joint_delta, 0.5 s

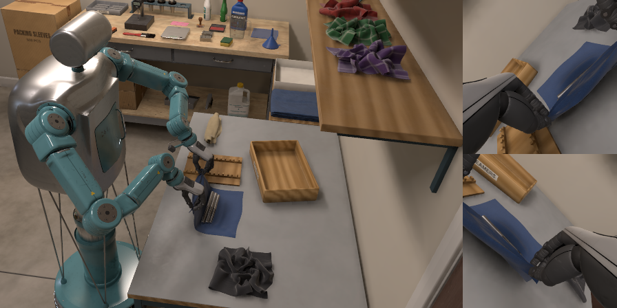R joints 50 33 -72 114 18 -82 69, 458 -98 905, 1 0 -100, 100 7 1, 0, tips 16 39 124, 22 53 125, 4 53 124. L joints 61 36 -85 115 22 -78 79, 455 106 900, 1 0 -100, -100 6 -1, 0, tips 13 -34 125, 17 -48 124, 4 -50 125. Torso joints 366. Base. Camera 673 -1177 1960, -7 80 -59, 99 13 6

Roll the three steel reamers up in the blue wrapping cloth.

R476512471526463500533500t501512495i499491496m500496498 L486508475528470490531500t504480493i502512495m500504498 B500500500
